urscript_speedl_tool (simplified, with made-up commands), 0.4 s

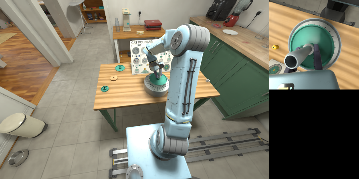R 175 489 499, 35 82 -46, -80 0 -60, 36. Base. Camera 1491, 0 80 60, 100 0 0

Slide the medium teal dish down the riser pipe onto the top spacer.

speedl(in_tool([-0.034, 0.029, -0.075, 0.24, 0.00, -0.34]), a=5)
rq_move(114)
set_base([0.000, 0.000, 0.000])
